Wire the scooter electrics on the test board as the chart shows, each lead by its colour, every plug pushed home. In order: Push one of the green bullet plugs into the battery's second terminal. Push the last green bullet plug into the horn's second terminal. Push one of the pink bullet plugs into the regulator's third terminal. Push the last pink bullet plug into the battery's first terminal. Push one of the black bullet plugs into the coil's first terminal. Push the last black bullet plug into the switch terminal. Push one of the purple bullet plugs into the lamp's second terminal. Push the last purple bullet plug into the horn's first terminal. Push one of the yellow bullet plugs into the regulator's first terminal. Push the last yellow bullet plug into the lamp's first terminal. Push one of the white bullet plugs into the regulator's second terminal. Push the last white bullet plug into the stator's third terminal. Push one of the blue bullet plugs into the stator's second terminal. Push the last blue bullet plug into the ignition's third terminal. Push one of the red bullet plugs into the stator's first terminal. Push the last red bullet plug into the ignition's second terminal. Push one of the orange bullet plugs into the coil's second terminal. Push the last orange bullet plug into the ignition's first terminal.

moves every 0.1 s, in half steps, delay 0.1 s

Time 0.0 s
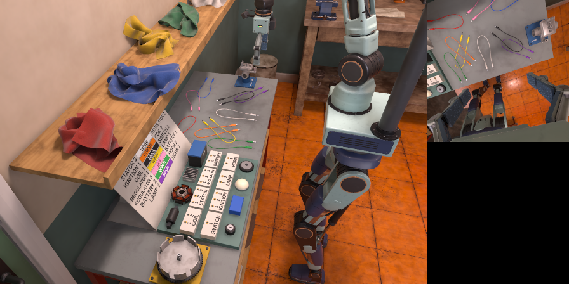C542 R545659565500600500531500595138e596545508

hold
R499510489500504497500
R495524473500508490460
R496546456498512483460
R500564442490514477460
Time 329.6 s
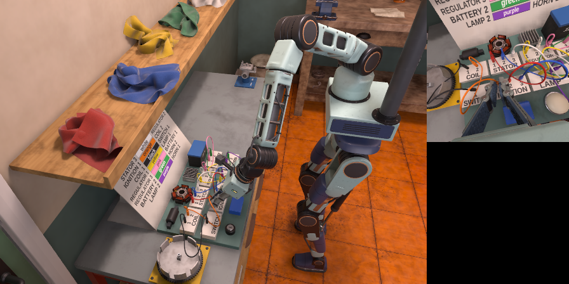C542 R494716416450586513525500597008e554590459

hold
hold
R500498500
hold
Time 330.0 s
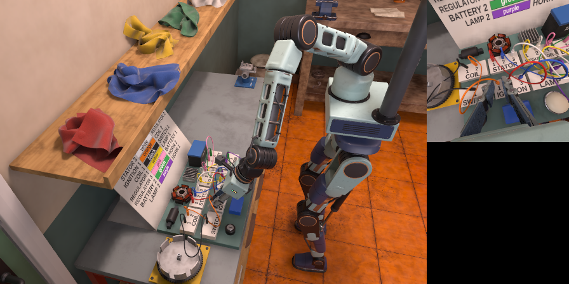C542 R494716416451586513525499597022e554590459

hold
hold
R504482498
R507460498
R513438500
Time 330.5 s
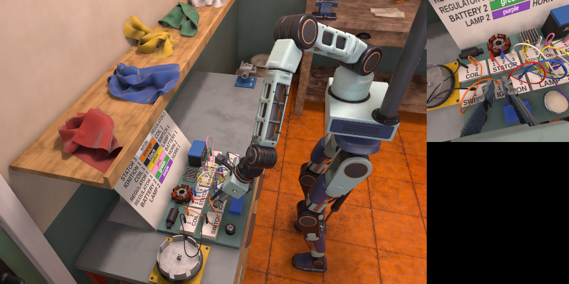C542 R495713415451586513525500597022e555586460

R516426502
R521416509
R525410520e531436542
R528422542
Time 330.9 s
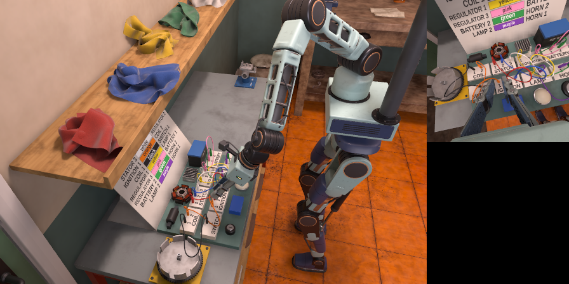C542 R499696417451586512524500597022e561573467

R526442564501498498540
R521472567501498498540
R515496562501500498540
R507508546501500498540
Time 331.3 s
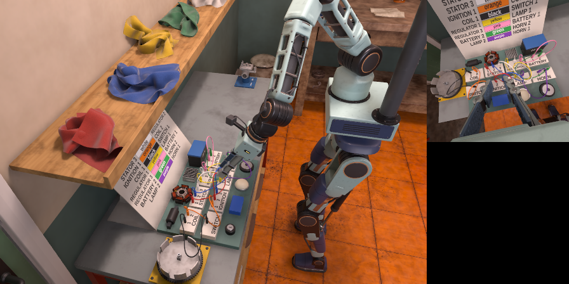C542 R504686429451586512523500597042e568563476

R504508531500500500540
R503504515500502500540
R502500504501502498540
R498500499501500498540
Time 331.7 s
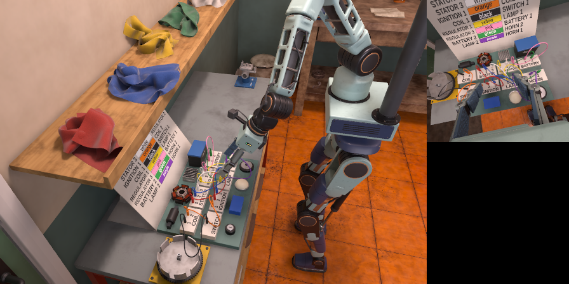C542 R505687435451586512523500597098e569562478

R500502500502500501533
hold
R500500500500500500500
hold
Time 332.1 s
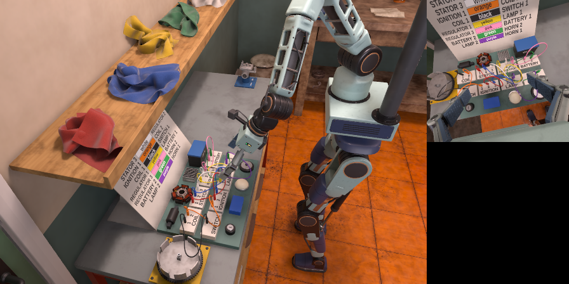C542 R505687435451586513523499597138e568562478

hold
hold
hold
hold
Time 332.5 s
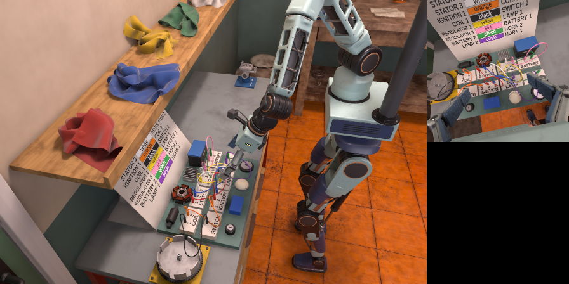C542 R505687435451586512523499597138e568562478

hold
hold
hold
hold
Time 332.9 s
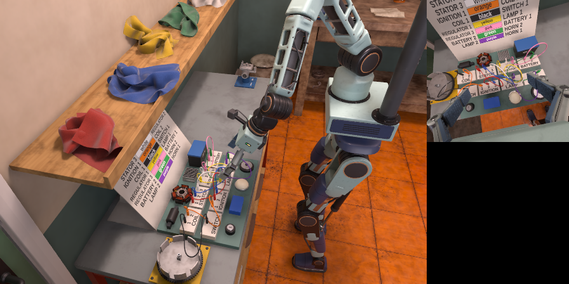C542 R505687435451586512523499597138e568562478

hold
hold
hold
hold
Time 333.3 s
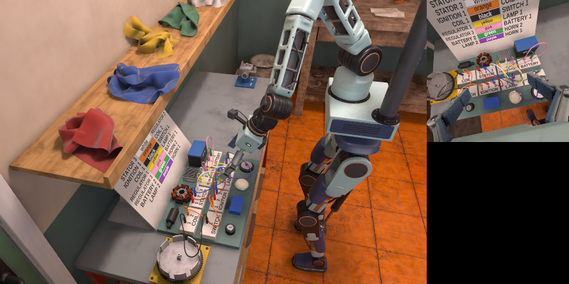C542 R505687435451586512523499597138e568562478

done
